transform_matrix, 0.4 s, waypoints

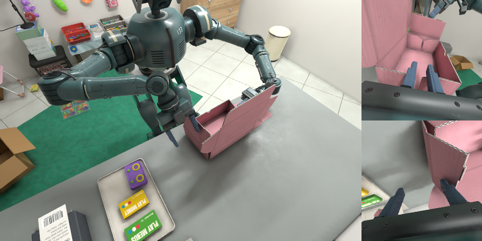R 516 -170 133, 50 15 -85, -1 99 16, 80. L 508 102 72, 3 -98 -19, -100 -3 0, 22. Base. Camera 793 -362 661, -52 32 -79, 54 84 -2
right matrix: -0.866 -0.013 0.500 0.516 0.070 0.987 0.148 -0.170 -0.495 0.163 -0.853 0.133; gripper: 0.080
left matrix: 0.002 -1.000 0.031 0.508 -0.191 -0.030 -0.981 0.102 0.982 -0.004 -0.191 0.072; gripper: 0.022
base: 0.000 0.000 0.000

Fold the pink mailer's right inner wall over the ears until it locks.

right matrix: -0.865 -0.014 0.502 0.518 0.018 0.998 0.059 -0.130 -0.502 0.060 -0.863 0.127
left matrix: 0.013 -1.000 0.010 0.507 -0.200 -0.012 -0.980 0.103 0.980 0.011 -0.200 0.058; gripper: 0.024
